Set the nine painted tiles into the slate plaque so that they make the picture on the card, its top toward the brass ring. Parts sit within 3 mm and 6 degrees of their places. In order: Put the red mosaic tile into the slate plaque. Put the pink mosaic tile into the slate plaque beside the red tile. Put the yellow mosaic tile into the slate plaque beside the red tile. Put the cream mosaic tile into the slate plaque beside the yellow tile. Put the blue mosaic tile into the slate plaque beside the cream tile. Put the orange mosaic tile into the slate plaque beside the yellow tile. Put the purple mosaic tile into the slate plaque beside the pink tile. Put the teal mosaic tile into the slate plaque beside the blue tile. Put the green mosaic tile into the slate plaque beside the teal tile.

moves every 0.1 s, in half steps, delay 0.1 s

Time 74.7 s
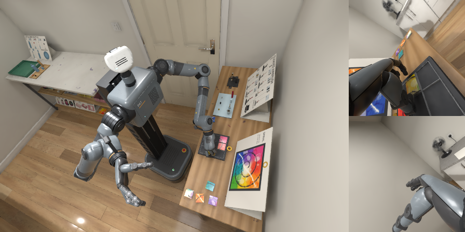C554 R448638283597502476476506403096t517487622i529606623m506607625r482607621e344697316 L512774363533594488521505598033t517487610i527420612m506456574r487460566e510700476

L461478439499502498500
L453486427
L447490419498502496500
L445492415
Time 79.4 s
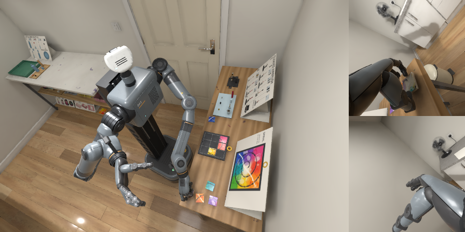C554 R448638282597502476476506403096t517487622i529606623m506607625r482607621e344697316 L472775300540590484523507597025t517482608i527425609m506456568r487459561e485702412

L534480555502466499500t501492498i499508497m500500497r500499497e535504534
L539484561502464499500e531508536
L540488563502462499500e527510538
L540488563502462499500m500499499r500500499e523508533
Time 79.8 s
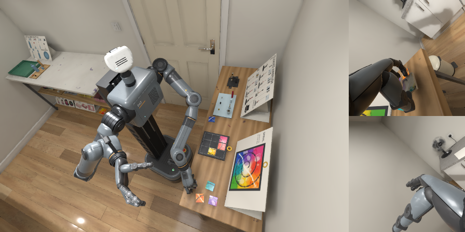C554 R448638283597502476476506403096t517487622i529606623m506607625r482607621e344697316 L479770312543590495498507600025t517482608i527425609m506456565r486457557e492703419

L540492563502462499500e519510535
L542492564502460499500e517512534
L541496565503460501500e514512533
L541496565503462501500e513512531
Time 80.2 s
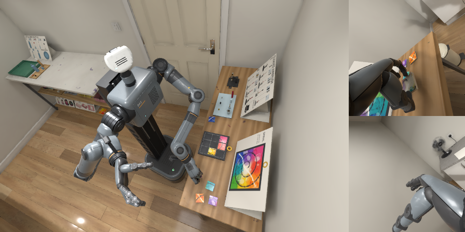C554 R448638283597502476476506403096t517487622i529606623m506607625r482607621e344697316 L488768326543590507470507595026t517482608i527425609m506455564r486457557e497705427

L541498565502462499500e511512532
L541500565502462499500e509512531
L541502565502462499500e506512530
L541502565502460499500e506514530
